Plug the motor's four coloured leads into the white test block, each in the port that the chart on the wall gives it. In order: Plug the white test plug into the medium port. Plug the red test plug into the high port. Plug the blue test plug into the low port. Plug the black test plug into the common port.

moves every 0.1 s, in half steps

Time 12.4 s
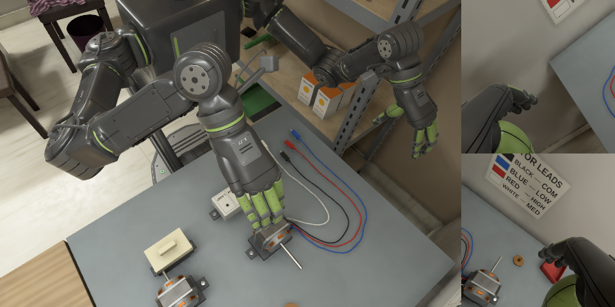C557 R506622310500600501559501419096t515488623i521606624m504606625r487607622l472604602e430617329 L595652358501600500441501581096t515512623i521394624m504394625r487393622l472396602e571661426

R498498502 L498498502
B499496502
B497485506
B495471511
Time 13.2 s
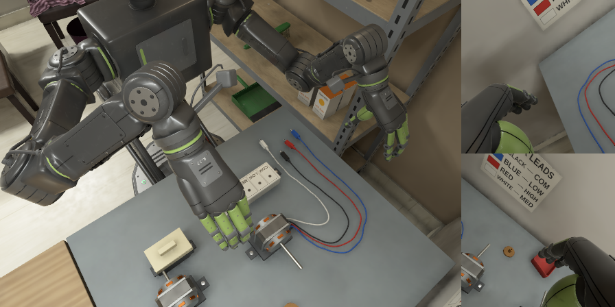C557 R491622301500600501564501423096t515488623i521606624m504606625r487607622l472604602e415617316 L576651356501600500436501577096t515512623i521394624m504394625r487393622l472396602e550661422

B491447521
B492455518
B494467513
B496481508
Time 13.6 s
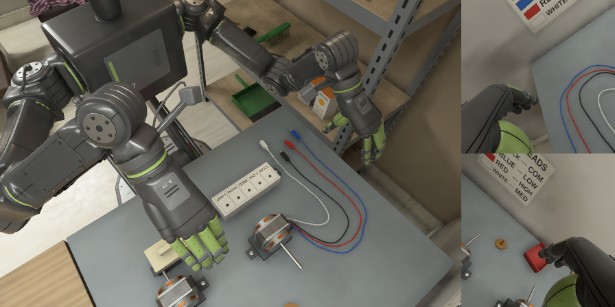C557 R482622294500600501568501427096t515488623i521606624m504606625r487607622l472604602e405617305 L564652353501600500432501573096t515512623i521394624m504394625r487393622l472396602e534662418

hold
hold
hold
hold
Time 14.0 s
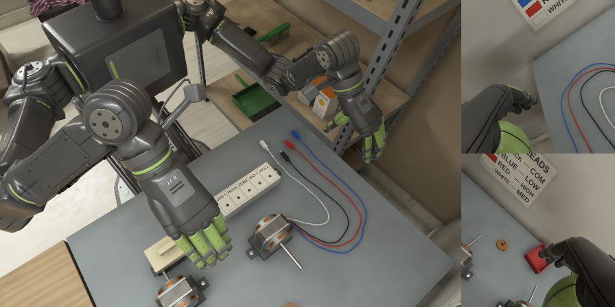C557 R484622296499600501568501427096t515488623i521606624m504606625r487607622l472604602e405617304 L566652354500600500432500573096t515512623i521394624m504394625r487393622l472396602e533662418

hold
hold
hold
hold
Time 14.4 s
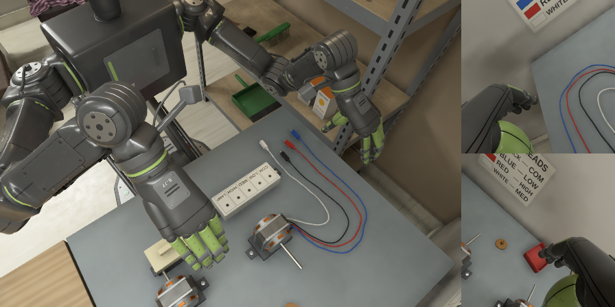C557 R482622295500600501568501427096t515488623i521606624m504606625r487607622l472604602e404617304 L565652354501600500432501573096t515512623i521394624m504394625r487393622l472396602e532661418

hold
R498494502 L498494502
R498484502e502486500 L498484502e500486500
R498470502e502474500 L498472502e500472500
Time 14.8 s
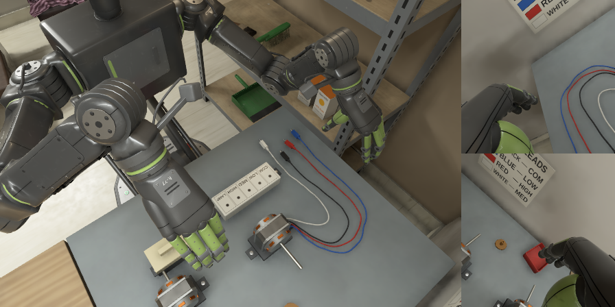C557 R482620295500600501568501427096t515488623i521606624m504606625r487607622l472604602e404616304 L565650354501600500432501573096t515512623i521394624m504394625r487393622l472396602e532660418

R500460502e500462500 L500460502e500462500
R500454502e502458500 L500454502e500456498
R498444502e504452502 L498444502e502448496
R498450502e502454502 L498448502e500452498
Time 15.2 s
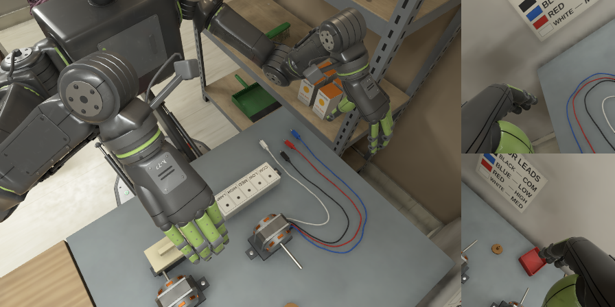C557 R482609295500600501568501427096t515488623i521606624m504606625r487607622l472604602e405606304 L565639354501600500432501573096t515512623i521394624m504394625r487393622l472396602e533651418

R498454502e502456500 L498454502e500456498
R498456502e502458500 L498456502e500458498
R498458502e502462500 L498458502e500460500
R498458502e502462500 L500458502e500460500
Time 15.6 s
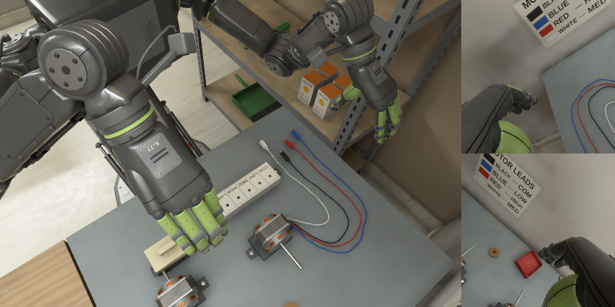C557 R482600295500600501568501427096t515488623i521606624m504606625r487607622l472604602e405597304 L565630354501600500432501573096t515512623i521394624m504394625r487393622l472396602e533641417

R498460502e502462500 L500460502e500460500
R500458502e502460500 L498458502e500460500
R498456502e502458500 L498456502e500458498
R498458502e500460500 L498458502e500460500
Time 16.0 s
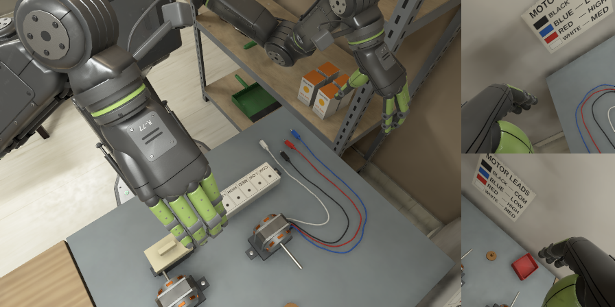C557 R483593295500600501568501427096t515488623i521606624m504606625r487607622l472604602e405588304 L565623354501600500432501573096t515512623i521394624m504394625r487393622l472396602e533633417

R498460502e500462500 L498460502e500462500
R498462502e502464500 L498460502e500462500
R498460502e502462500 L500458502e500460498
R498460502e502462500 L500460502e498460498
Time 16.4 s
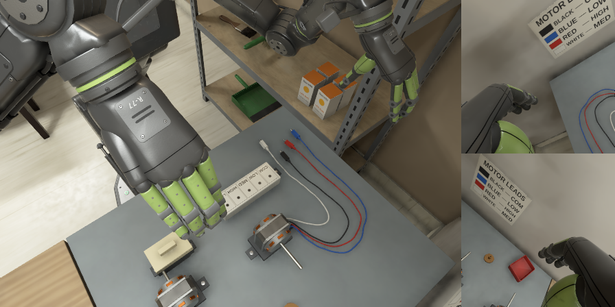C557 R482583295500600501568501427096t515488623i521606624m504606625r487607622l472604602e404580304 L565613354501600500432501573096t515512623i521394624m504394625r487393622l472396602e533624417

R498456502e502460500 L498458502e498458500
R500458504e502460500 L498458502e500458502
R500466504e500464498 L498466502e498466502
R498480502e500478498 L498480502e498478502
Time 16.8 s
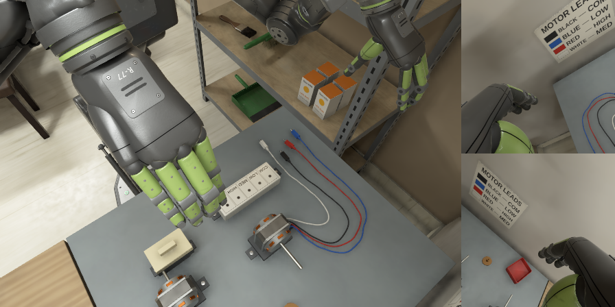C557 R483576295500600501568501427096t515488623i521606624m504606625r487607622l472604602e404571304 L565605354501600500432501573096t515512623i521394624m504394625r487393622l472396602e532616418

R498490502 L498490502
hold
hold
hold
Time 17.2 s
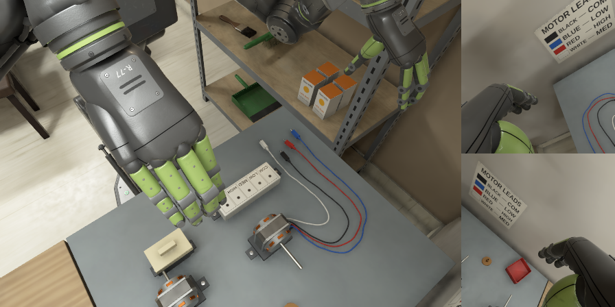C557 R483575295500600501568501427096t515488623i521606624m504606625r487607622l472604602e404570304 L565605354501600500432501573096t515512623i521394624m504394625r487393622l472396602e532615418

hold
hold
Le514488516
Le528476534
Le532470542
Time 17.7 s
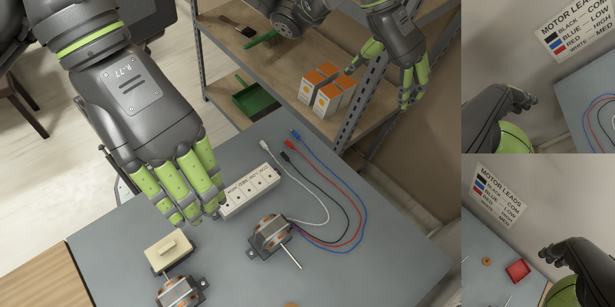C557 R483575295500600501568501427096t515488623i521606624m504606625r487607622l472604602e404570304 L565605353501600500432501573096t515512623i521394624m504394625r487393622l472396602e535613422

Le530468540
Le528466538
Le524464534
hold
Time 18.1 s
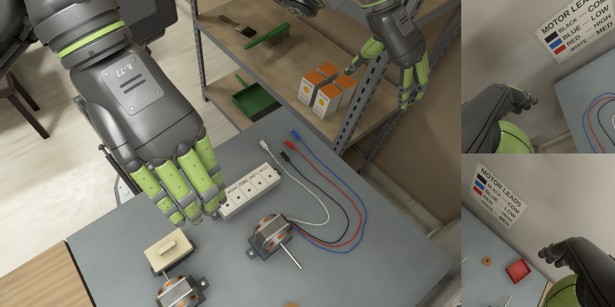C557 R483575295500600501568501427096t515488623i521606624m504606625r487607622l472604602e404570304 L565605354501600500432500573096t515512623i521394624m504394625r487393622l472396602e542605430

hold
hold
hold
hold
Li499500500m500508500r500503501
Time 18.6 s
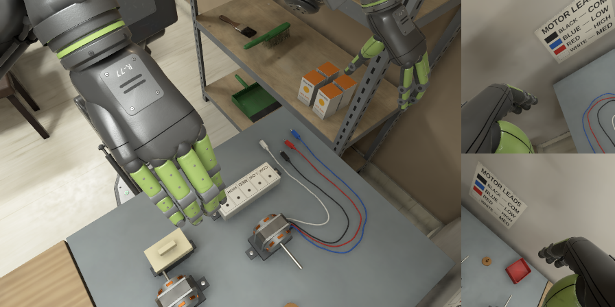C557 R483575295500600501568501427096t515488623i521606624m504606625r487607622l472604602e404570304 L565605354501600500432501573096t515512623i521394624m504394625r487393622l472396602e542605431

Li497500500m500530494r500525500l501510505
Li495500500m501552474r501555484l504540505
Lm502549454r502557458l507561483
Li497500500m502527459r502535448l506549456
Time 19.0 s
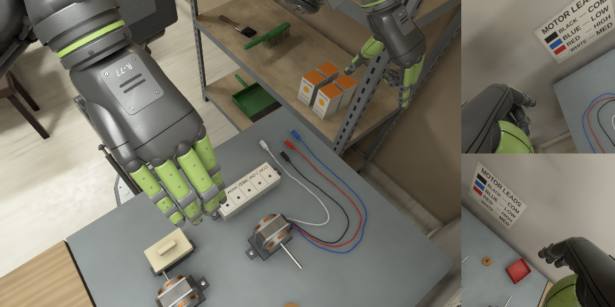C557 R483575295500600501568501427096t515488623i521606624m504606625r487607622l472604602e404570304 L565605354501600500432501573072t515512623i516396624m505453588r489456591l477452596e542605431

Lr501511468l503521457
Lm500502493
Lm500501498r501500498l500499492
L494504502500502500500t500494501i500511501r500499495
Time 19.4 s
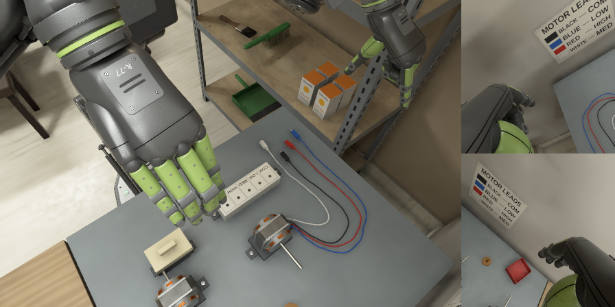C557 R483575295500600501568501427096t515488623i521606624m504606625r487607622l472604602e404570304 L565605354501600500432501573071t515512623i515396624m506457575r490460570l479461561e542605431

L478528506500510500500t500488501i500516500l500500498
L464552508500518502500t500486501i500514496
L462560510500526504500t500489497i500514485e496538534
L468554512500534504500t500489490i501512484
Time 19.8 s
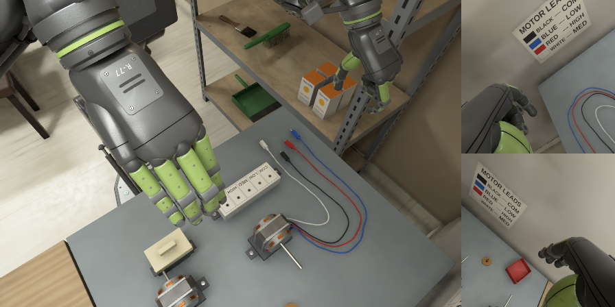C557 R483575295500600501568501427096t515488623i521606624m504606625r487607622l472604602e404570304 L558616355499600500444499583042t515495623i515419615m506457575r490460566l478461560e541611436

R498498502 L472546512500538504500t500488483i501510489
L474542510500538504500t501490486i502510497
L476538510500536504500t501489492i501506499
L476538510500536506500t501489497i501505499
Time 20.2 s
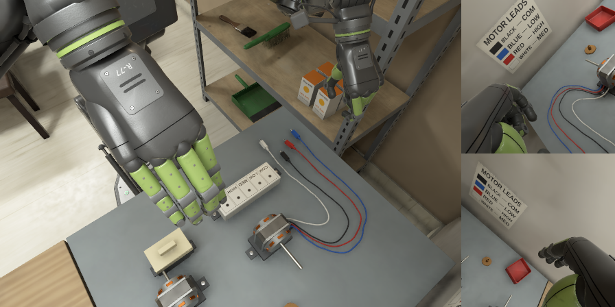C557 R483575295500600501568501427096t515488623i521606624m504606625r487607622l472604602e404570304 L553626357497600501469498595022t517480607i517430608m506457575r490460566l478461560e540617443

L478536512500538506500t501493499i500501499
L480534514502538504500t500494498i501509497m500500498r500500499l501500499
L480532514502536504500t500501500i500503501m500500499r501500500l501500500
L480532512500536504500t500499500i500501501
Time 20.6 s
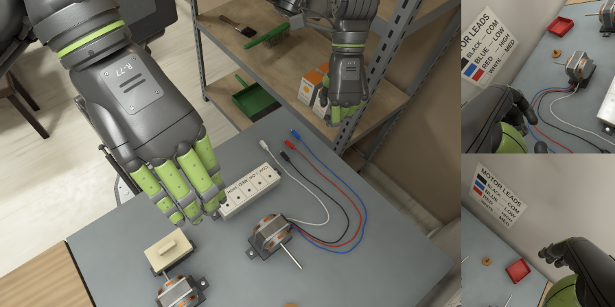C557 R483575295500600501568501427096t515488623i521606624m504606625r487607622l472604602e404570304 L549634360494600504497496600014t517475606i518435607m506457573r490460566l479461559e539620446

L480532512500536506500t500499500i500500501m500500501
L482532514500538506500t501487496i502512494m500500499r500500498l500499498
L482532514500538504500t500499500i500501500m500500501r499500500l500499500
L482534514500536504500i499495502l500500501
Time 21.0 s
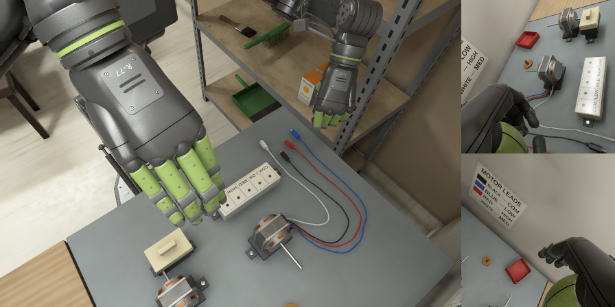C557 R483575295500600501568501427096t515488623i521606624m504606625r487607622l472604602e404570304 L545641362492599506525496597006t517469605i518439606m506457574r490460565l479460559e538623448

L482534514500536504500t500505502
L482532516500538504500
L482534518502538504500
L482534518502536504500
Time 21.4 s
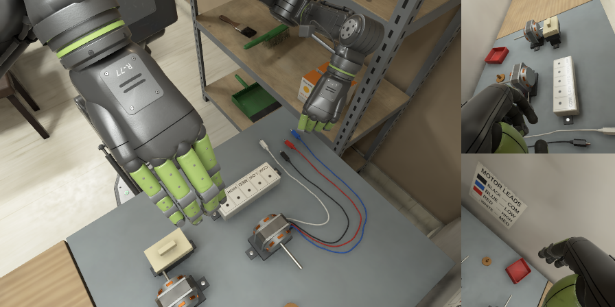C557 R483575295500600501568501427096t515488623i521606624m504606625r487607622l472604602e404570304 L542649366491599509551496586012t517472606i517433608m506457575r490460566l479461560e537625447

L484536518500536504500
L484536520500538504500
L484540524502538504500
L484544526502536504500
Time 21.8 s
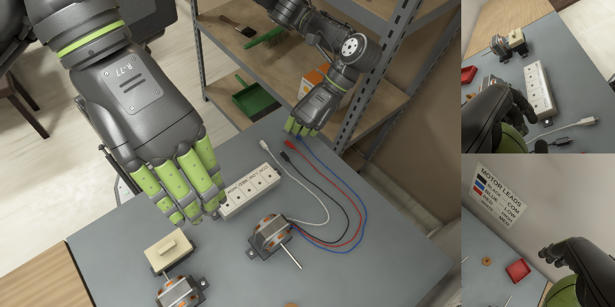C557 R483575295500600501568501427096t515488623i521606624m504606625r487607622l472604602e404570304 L539657370491599512571497571012t518472606i517433608m506457575r490460566l479461560e536627446

L486550528500536504500
L486554530500534504500
L490554530500526504500
L496548526500516502500
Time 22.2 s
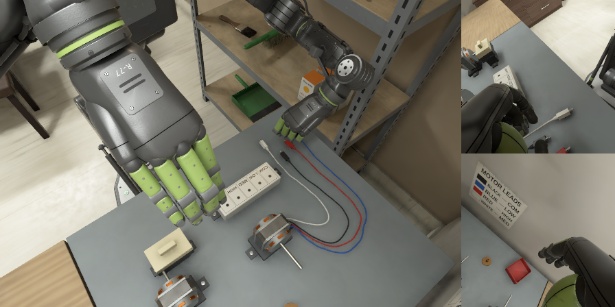C557 R483575295500600501568501427096t515488623i521606624m504606625r487607622l472604602e404570304 L537670376491598515586500551012t518472606i517433608m506457575r490460566l479461560e534630446

L498528516
hold
hold
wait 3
L498496502
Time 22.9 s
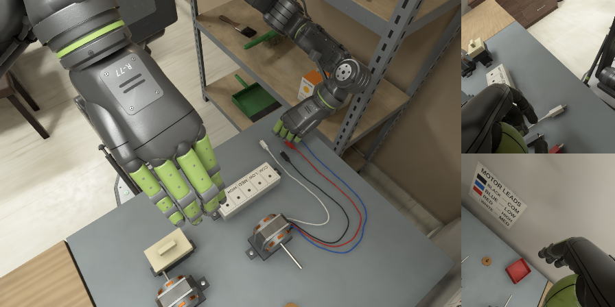C557 R483575295500600501568501427096t515488623i521606624m504606625r487607622l472604602e404570304 L537672378492599515587500550012t518472606i517433608m506457575r490460566l479461560e533631447

hold
L498496502
hold
hold
L472506492t500499500i500501500
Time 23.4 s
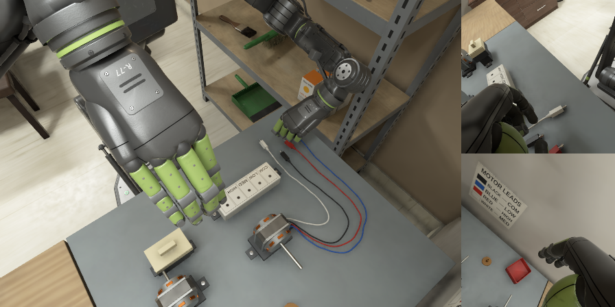C557 R483575295500600501568501427096t515488623i521606624m504606625r487607622l472604602e404570304 L536672377492599515587500550012t518472606i517433608m506457575r490460566l479461560e533631447

L448516482500498500500t500492498i501508497m500500498r500500499l500500499
L444538480500496500500t500497500i500503500m500499500r501500500
L454554482500496500500t501490496i502509496m500500499r500500499l500500499
L470560490t500502501i500499501m500500501r500500501l500500501
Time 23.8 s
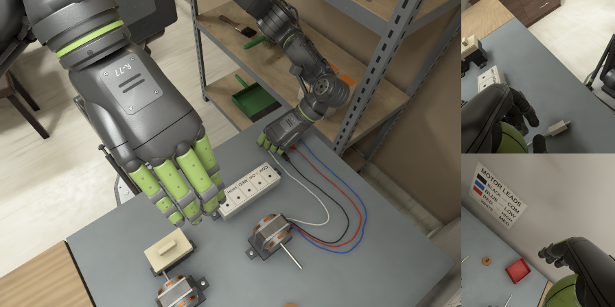C557 R482575295500600501568501427096t515488623i521606624m504606625r487607622l472604602e404570304 L525682373491598515586500551000t518464604i519441605m506457573r490460565l478461559e529636446

L484554496t501496499i501506498m500500499r500500499l500500499
L494540500t500505502i499496502m500500501r500500501l501500500
L496526500
L498512502
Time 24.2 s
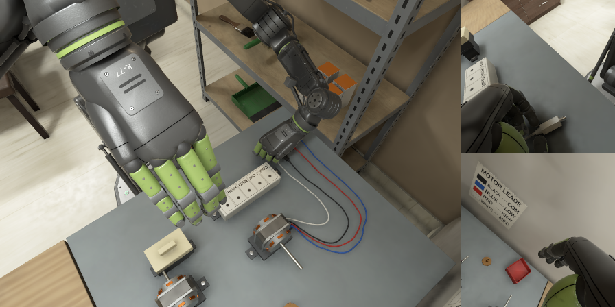C557 R483575295500600501568501427096t515488623i521606624m504606625r487607622l472604602e404570304 L524690373491598515586500551006t518468606i518438607m506457574r490460566l479461559e526639445

L498502502
hold
hold
Lt499495500i500505500
hold
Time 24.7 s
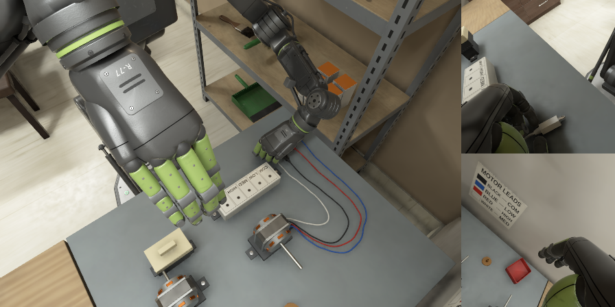C557 R483575295500600501568501427096t515488623i521606624m504606625r487607622l472604602e404570304 L524690373491598515586500551005t518468606i518438608m506457574r490460566l479461559e526639445

Lt500496500i501505500
Li500505500
Lt500499500i500505500
Lt500499500i501505500
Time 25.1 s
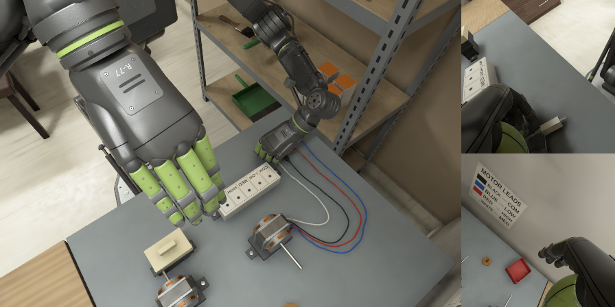C557 R483575295500600501568501427096t515488623i521606624m504606625r487607622l472604602e404570304 L524690373491598515586500551000t517464606i519445608m506457574r490460566l479461559e526639445

Lt500502500i500501500
Lt500499498i500502498m500500499r500500499
Lt501496497i501504497m500500497r500500497l500500498
Lt501494497
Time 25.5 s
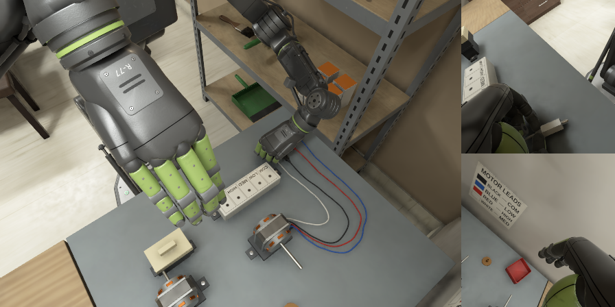C557 R483575295500600501568501427096t515488623i521606624m504606625r487607622l472604602e404570304 L524690373491598515586500551000t518464605i519447607m506457572r490460564l479461558e526639445

L498496502m500500497r500500497l501500497
L498482500t501494498i501505498m500500497r500500497
L498466496m500500497r500500497l501499498
L494448486i500506497m500500497r500500497l500500498
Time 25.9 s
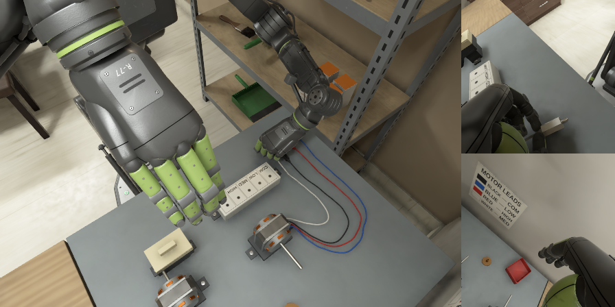C557 R483575295500600501568501427096t515488623i521606624m504606625r487607622l472604602e404570304 L524687372491598515586500552000t518463606i520447607m506457569r490460561l479461555e527638445

L488438478498498498500i500506497m500500497r500500497l500500498
L486440470488498492500
L486448466478498486500m500500497r500499498l500499498
L484460468472498482500
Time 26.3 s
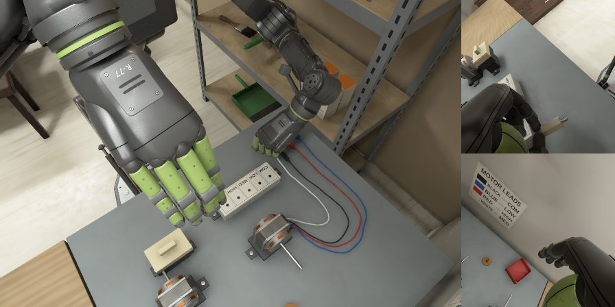C557 R483575295500600501568501427096t515488623i521606624m504606625r487607622l472604602e404570304 L522675366497600506585499553000t518463606i519447607m507457566r491460558l479460553e528636444

L484468470470498480500
L486474472470498478500t500494497i501506497m500499498r499499498l500499499
L488478474470498480500
L488480474470498480500
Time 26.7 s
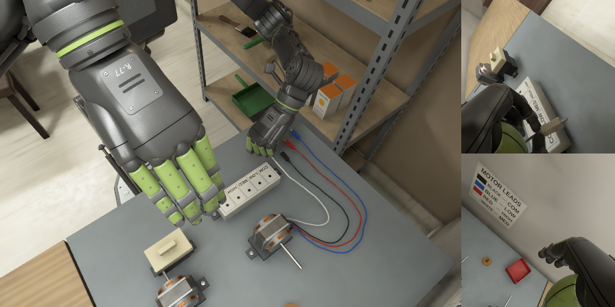C557 R482575295500600501568501427096t515488623i521606624m504606625r487607622l472604602e404570304 L519669358514597482584498554000t517463606i519448608m507456563r490459556l478459551e527638448

L488482474468496480500m500499500r500498499l500499499
L488484476468496480500
L488486476468498478500
L488486474470498478500
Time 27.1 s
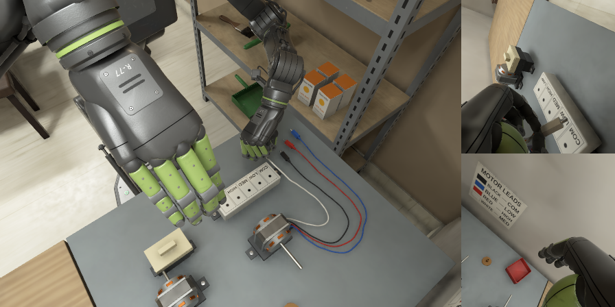C557 R482575295500600501568501427096t515488623i521606624m504606625r487607622l472604602e404570304 L518665351529587460583498556000t517463606i519447608m507455563r490457556l478458551e524641453

L486488472470498480500
L486490470468498480500
L486490470468498478500
L486492468470498478500
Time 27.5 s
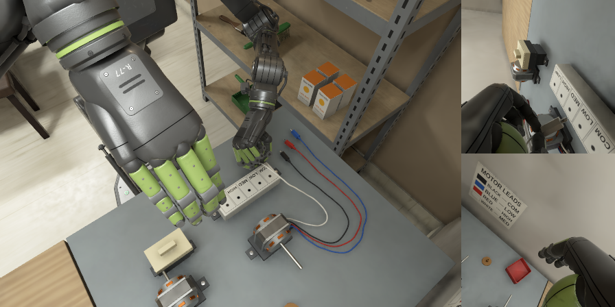C557 R482575295500600501568501427096t515488623i521606624m504606625r487607622l472604602e404570304 L515663343542570442582499558000t517463606i519447608m507455563r490457556l478458551e519646455

L486496464470498480500
L484502460470498480500
L484508460474496482500
L490504476484498490500
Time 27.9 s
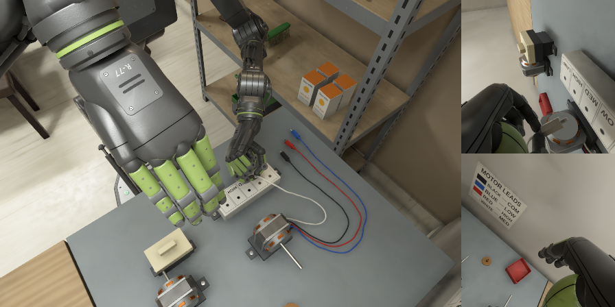C557 R482575295500600501568501427096t515488623i521606624m504606625r487607622l472604602e404570304 L512663334551551431580500559000t517463606i519447608m507455563r490457556l478458551e512651454

L496500492494500496500
L500498502
hold
hold
